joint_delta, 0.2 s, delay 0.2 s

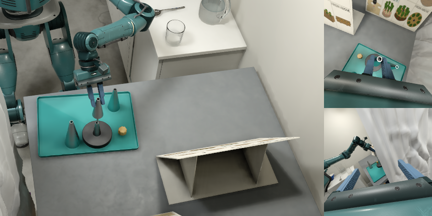R joints -14 42 47 123 -57 73 -35, 358 -324 290, 57 82 -7, 80 -57 -17, 110. L joints 80 31 -67 96 -128 92 60, 589 131 219, 57 3 -82, 5 -100 0, 21. Torso joints 380. Base. Camera 1453 -143 1530, -49 30 -82, 35 93 13

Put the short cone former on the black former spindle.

L442510472509451448521490 B500500500
